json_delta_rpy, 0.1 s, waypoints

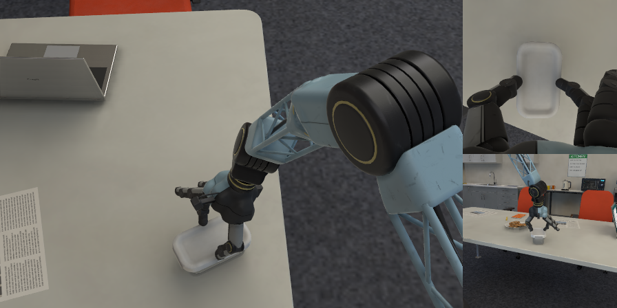R 767 -104 829, 17 33 -93, 93 -36 5, 66, tips 0 -47 176, 30 122 160, 0 42 178, -30 125 157. Camera 272 344 1962, 43 -44 -79, -74 -68 -2

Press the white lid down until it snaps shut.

{"arm": {"position": {"x": -1.1, "y": 0.0, "z": -8.1}, "rotation": {"roll": 0.1, "pitch": 1.4, "yaw": 0.1}, "grip": 0.45, "thumb": {"thumb_x": 0.0, "thumb_y": 2.4, "thumb_z": 0.7}, "index": {"index_x": 0.0, "index_y": 4.1, "index_z": -4.0}, "middle": {"middle_x": 0.0, "middle_y": 5.2, "middle_z": 3.3}, "ring": {"ring_x": 0.0, "ring_y": -0.1, "ring_z": -0.3}}}
